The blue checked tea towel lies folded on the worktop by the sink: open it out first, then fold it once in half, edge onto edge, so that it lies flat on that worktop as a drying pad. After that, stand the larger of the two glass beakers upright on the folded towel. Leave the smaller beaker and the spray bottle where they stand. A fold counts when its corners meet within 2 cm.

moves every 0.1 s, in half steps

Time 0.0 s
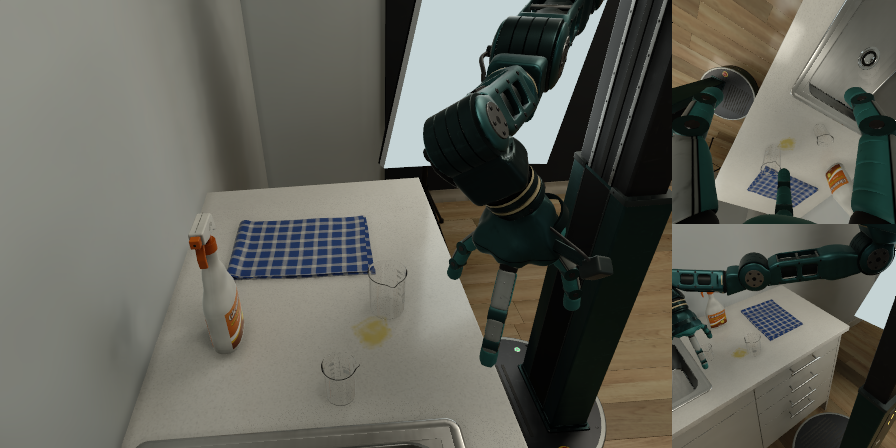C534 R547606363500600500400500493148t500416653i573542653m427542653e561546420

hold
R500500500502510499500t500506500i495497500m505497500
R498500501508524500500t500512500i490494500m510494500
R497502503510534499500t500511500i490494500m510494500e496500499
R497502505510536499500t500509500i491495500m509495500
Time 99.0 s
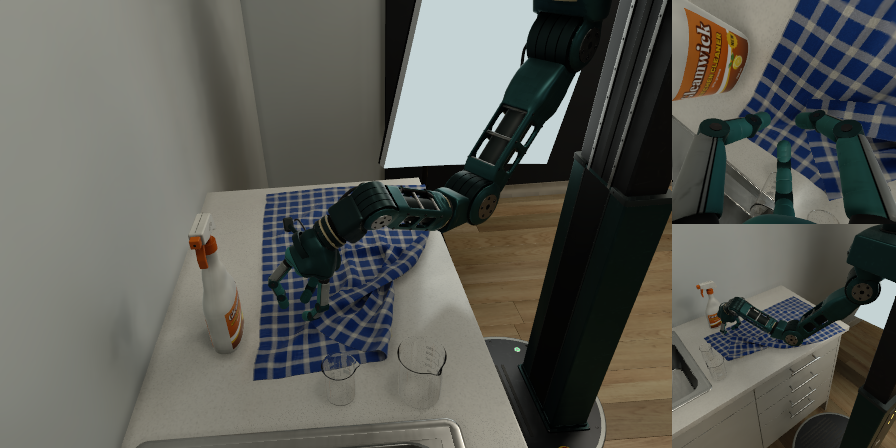C534 R475654418472596496595528511030t500475651i519511650m479512651e558626460

R536508543503516468500t500507498i491495497m509495497
R536510541503516468500t500494503i508505504m493504504
R535510539503514468500
R527510532503510476500
hold
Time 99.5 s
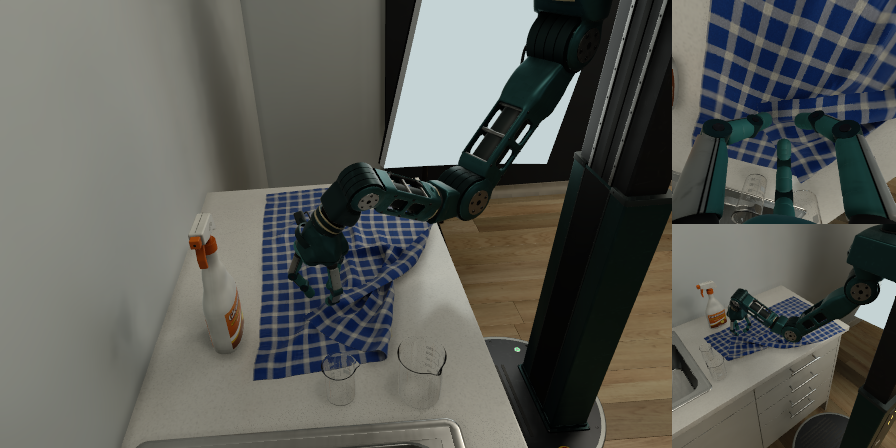C534 R485657429499600500600501499033t500474652i521512652m478512652e555624462

R503502503
hold
hold
R496506499489496493500
R493514498479492488500
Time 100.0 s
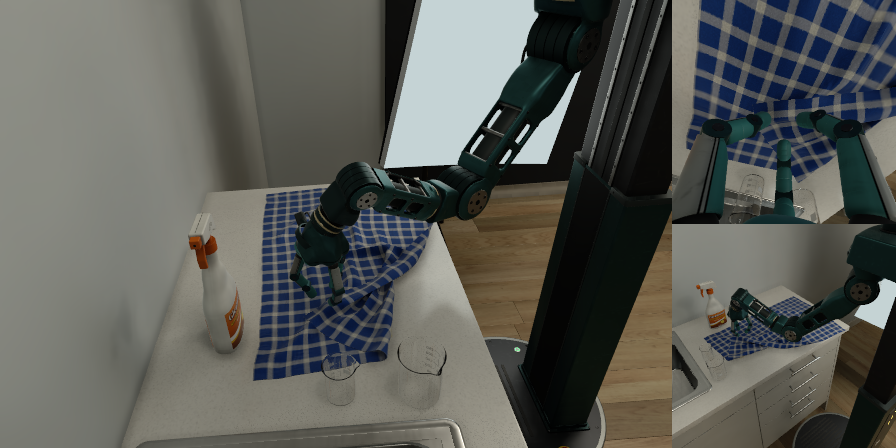C534 R486658429502600497600498500035t500474653i522513652m478513652e554624463

R491516499477490486500
R491518499476490484500
R491522499477490486500
R492528496479490488500
R495530497487494492500
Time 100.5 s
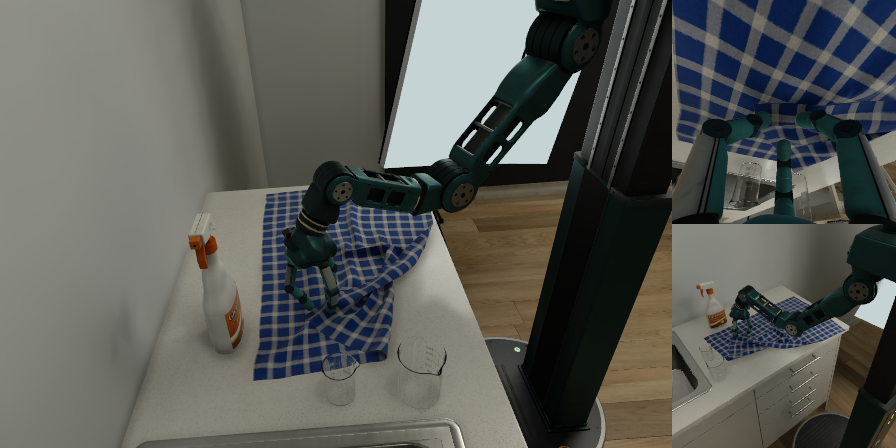C534 R484663428515597479599487510035t500474653i522513652m478513652e549623469

R497526499492498496500
R500516500
hold
R503506501
hold
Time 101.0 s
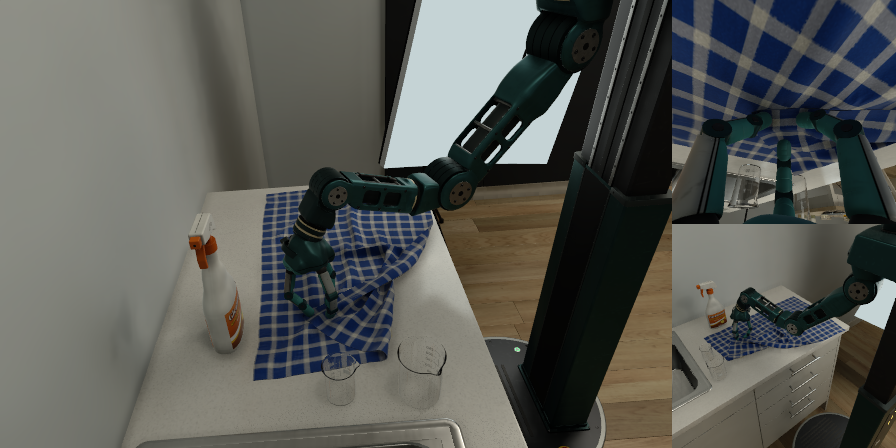C534 R483666428518595474598485512035t500474652i522513652m478513652e549623470

Rt500502501i499499501m502499500
R501506502t500504501i497498501m504497500
R499506504t500504500
R499506504t500505500i496498500m505497500
R499506503t500505500i495497500m505497500
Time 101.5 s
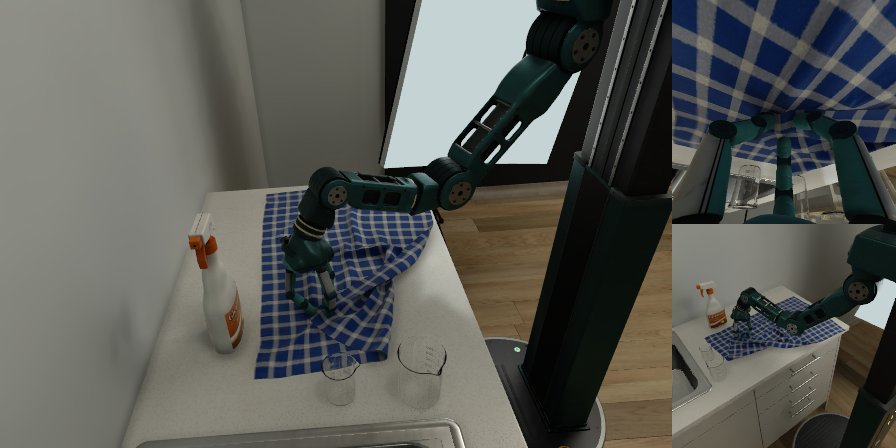C534 R483666428518595474598485512026t500479652i519511652m482511653e549623471

R497506503t500505500
R497506505t500505500i496498500m505497500
Rt500505500i496497500m505497500
R499506503t500505500i496498500m505497500
R499506504t500505500i496498500m505497500
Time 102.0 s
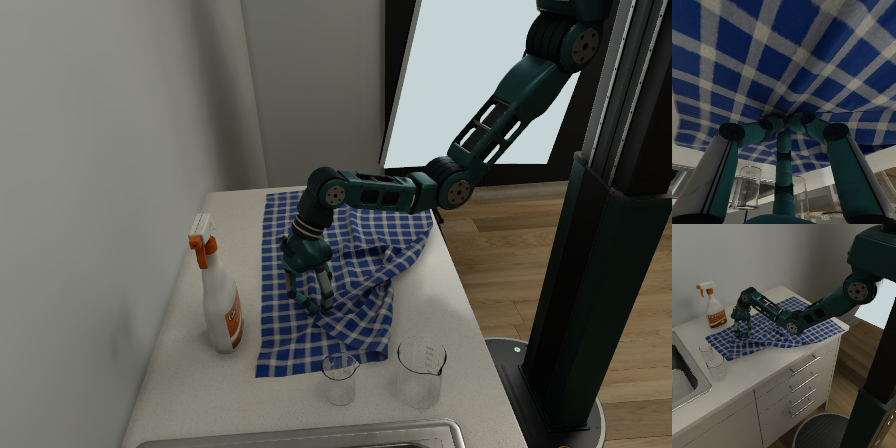C534 R482667429518595474598485512010t500487652i513507653m489506653e549623471

R499506504t500505500i495497500m505497500
Rt500505500m505497500
R499508503t500505500i495497500m505497500
R499508503t500501499i498499499m506496499
R499506503m507496499
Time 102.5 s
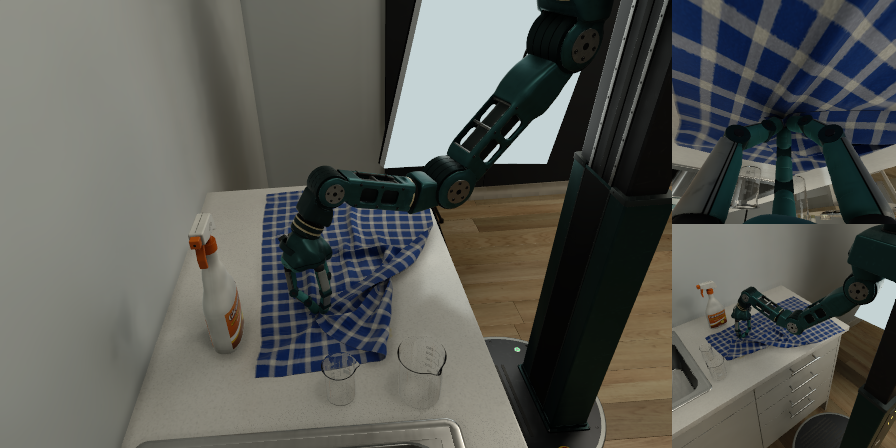C534 R482667430518595474598485512005t500489654i511506654m493504655e548623471

R503494501t500508496i491495495m509495494
R508478500t500518491i479488487m520488485
R513468496t500526484i471483477m530483473
R517466495t500528482i469482474m532481470
R511478496
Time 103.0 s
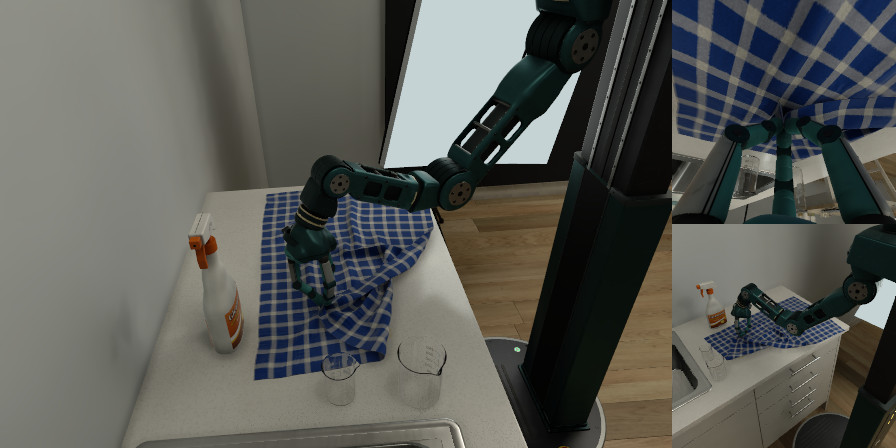C534 R485660429518595474598485512000t500490653i508505652m495503653e549624471

Ri470483475m532482471
R499500498
hold
hold
hold
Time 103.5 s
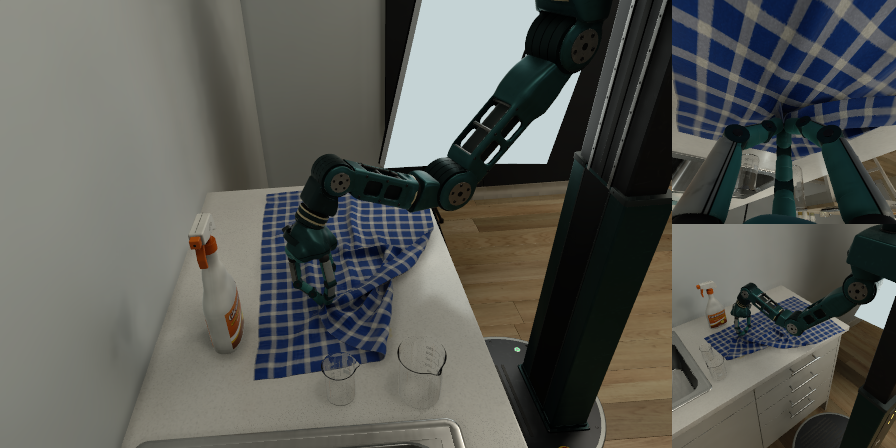C534 R485660429518595475598484512000t500490653i508505652m495503653e549624471

hold
hold
hold
R519468494504496507500
R541436485507490517500
R555426481508490520500
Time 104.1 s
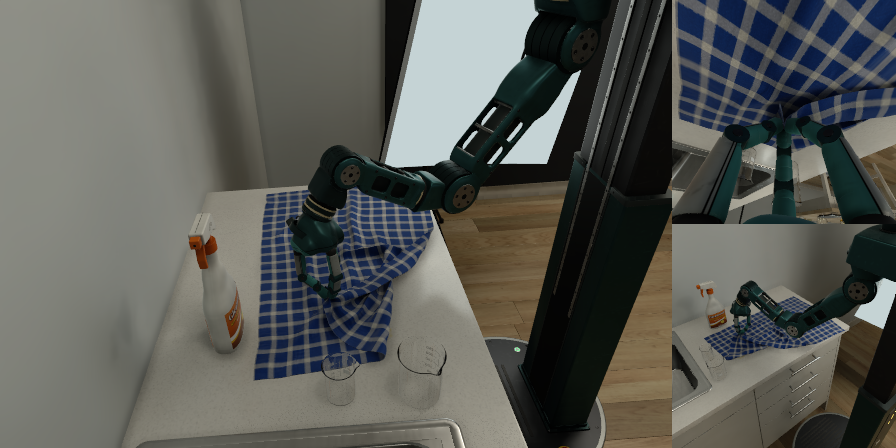C534 R489653427513597478598490515000t500490653i508505652m495503653e552625469

R561434481508490519500
R566440477507490517500
R570448476507490517500
R576458474507490517500
R582468473508490519500
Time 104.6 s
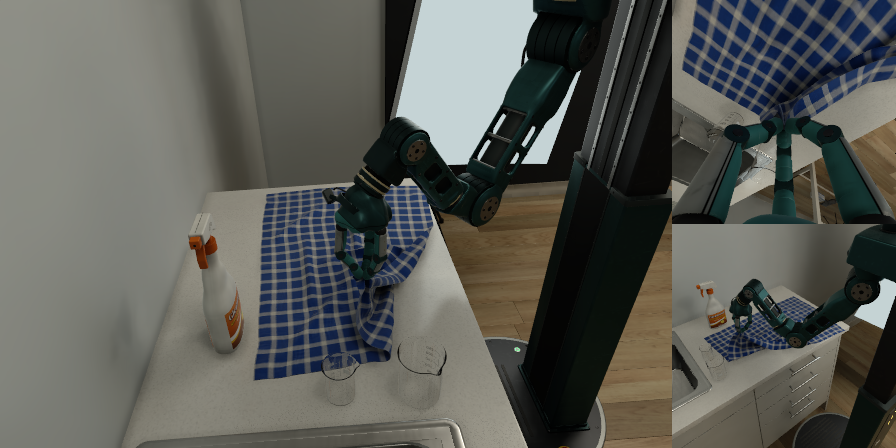C534 R507638422497599485597506524000t500490653i508504652m495503653e562629463

R585480471508490519500
R587492471507488517500
R585504471509490516500
R583514472509490516500
R582524473507490517500
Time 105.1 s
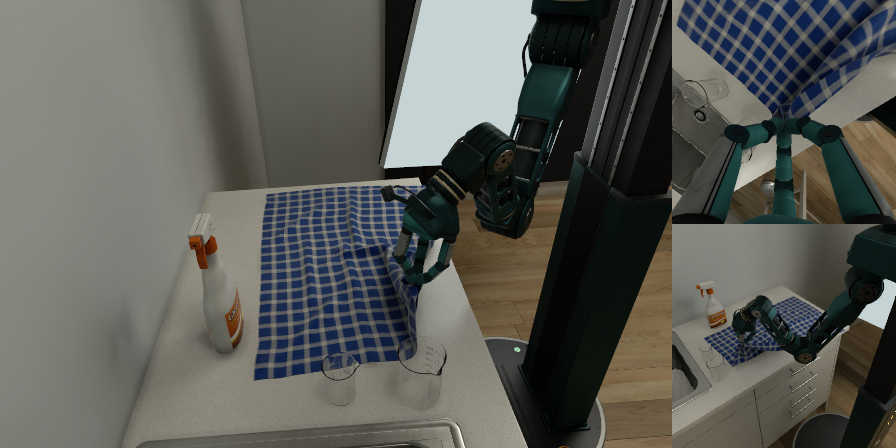C534 R530637414481598491592521534000t500490653i508504652m495503653e579636459

R580534473507490517500
R576544474507490517500
R572552476507490517500
R564560478505490515500
R559564480505490515500
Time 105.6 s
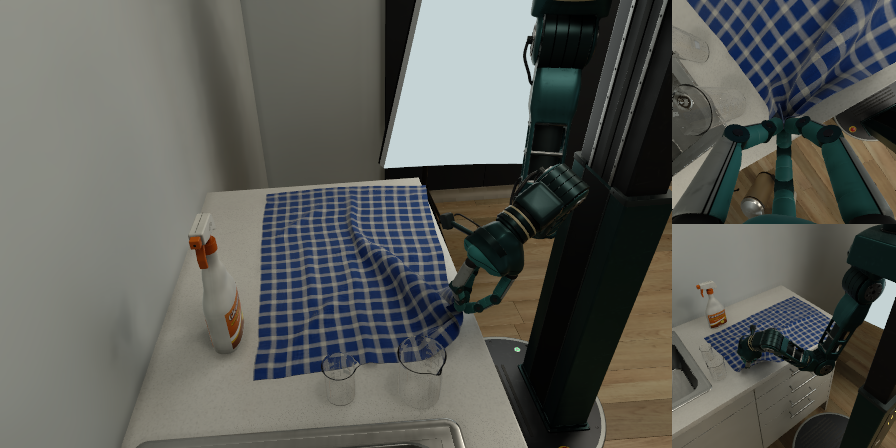C534 R550649407466594495584533544000t500490653i508504652m495503653e596642468

R553568483507492517500
R546568486507492517500
R538560486504492513500
R528548489503494510500
R515528495502496506500
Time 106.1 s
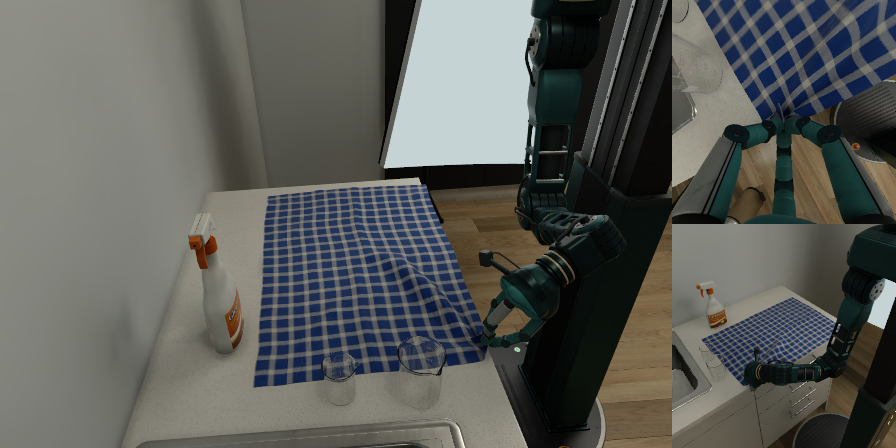C534 R561665403454589497575541552000t500490653i508504652m495503653e602645476

hold
hold
hold
hold
hold
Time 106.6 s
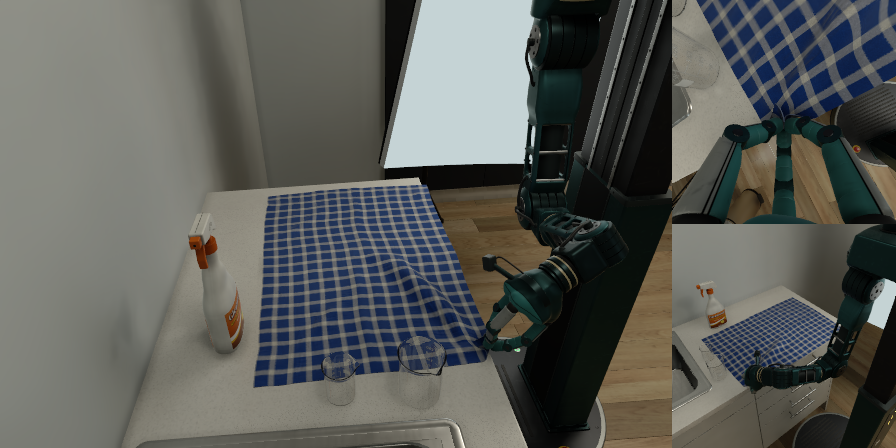C534 R561666403453588497574542552000t500490653i508504652m495503653e602645477

hold
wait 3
R502502499t500525484i473484477m529484474
R505504496t500510492i487493489m513493487
R507506496t500490498i508504498m491505497
R509504495t500482500i517510501m481511499
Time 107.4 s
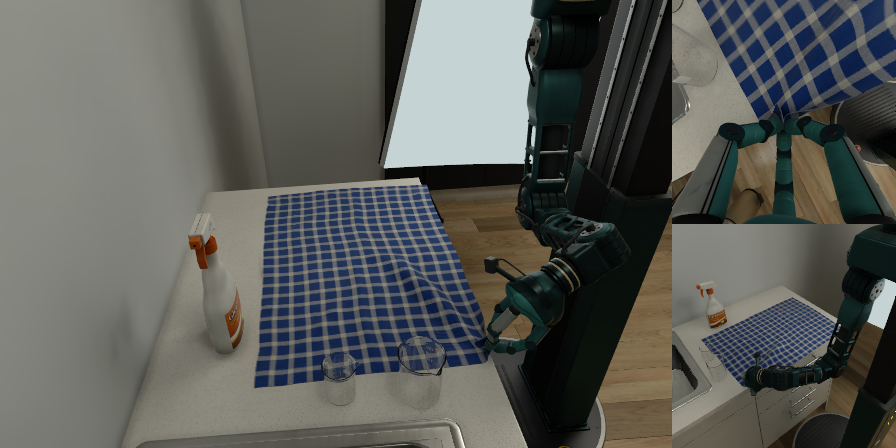C534 R562667403453588497574542552005t500487650i509505649m492504650e603645476

R511504495t500480501i519511502m479512501
R515502493t500488501i514508502m485509502
R523498493t500497501i505503501m494503501
R533490492
R538474494t500503499i495497499m505497499
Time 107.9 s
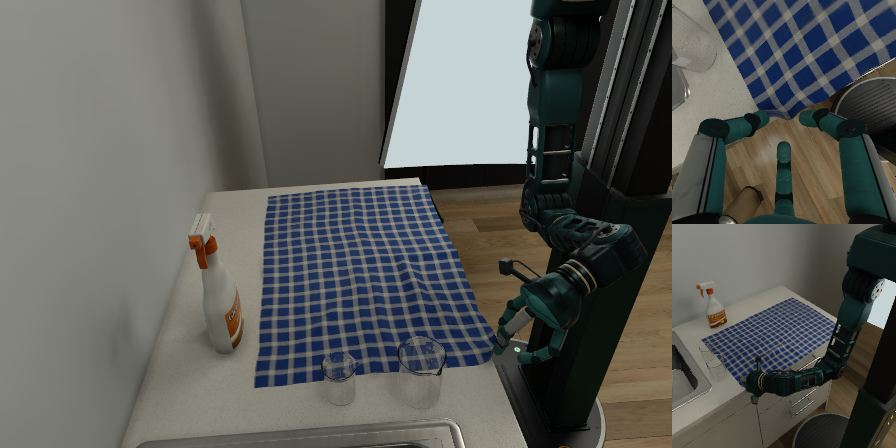C534 R569666401453588497574542552041t500471653i525515652m475515652e604644475

R537462497t500501500i499499500m501500500
R523472499
hold
Rt500499500
hold
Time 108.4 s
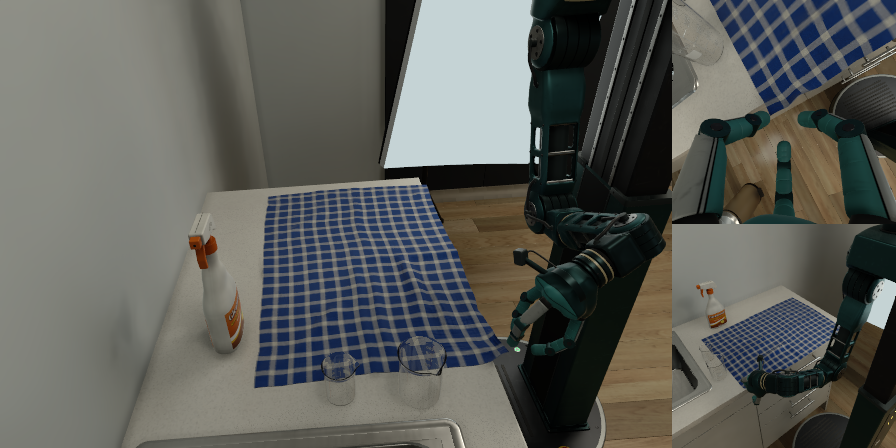C534 R573661401453588497574542552039t500472653i524514652m476514652e605644472

hold
hold
R465474517t500502500i499500500m501499500
R429448535t500504499i496497499m504498499
R412440542t500501500i499500500m501499500
R411446536498502501500
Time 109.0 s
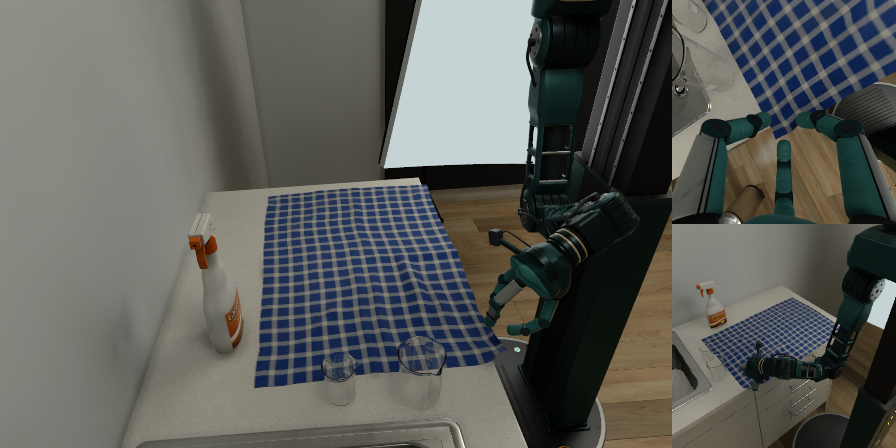C534 R563654405453588497574541552035t500474652i522513652m477513652e602644474

R404462521496506501500
R397478507494508502500
R394490495492510500500
R390498490490512501500
R390500490489512504500
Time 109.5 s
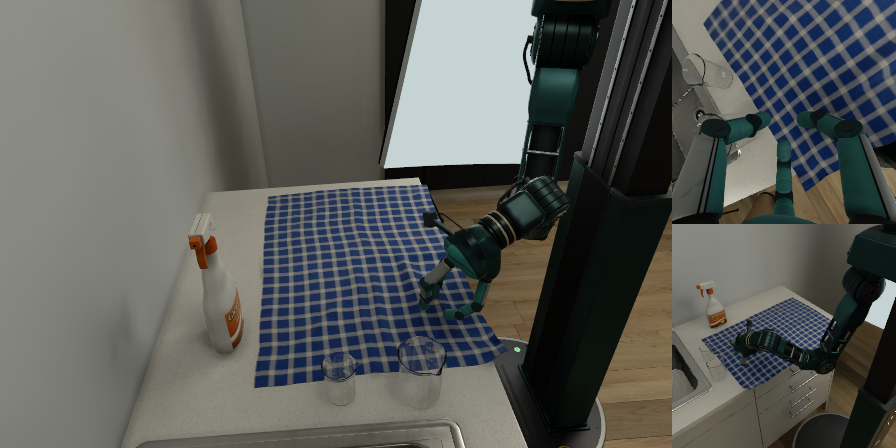C534 R532647408453588495578544544036t500473652i523513652m477513652e593642469

R392500490489512504500
R391500488488512502500
R391502488488512502500
R391502488490512501500
R391502486490512501500
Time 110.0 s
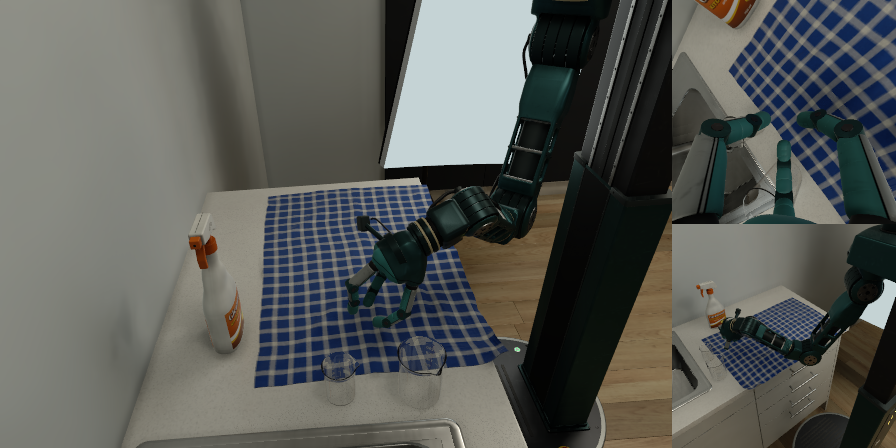C534 R502647405452587492582548530036t500473652i523513652m477513652e579637462

R391502486488512502500
R393504485489512504500
R397516478492508502500
R404532469494504502500
R414542466496502501500
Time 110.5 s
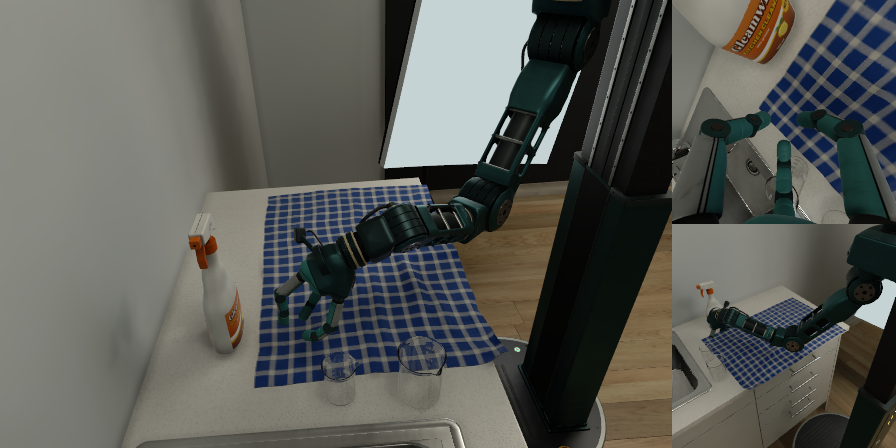C534 R473650400450586490584551519036t500473652i523513652m477513652e563626455

R424548465
R442546470
R457544476
R471544482
R486544488
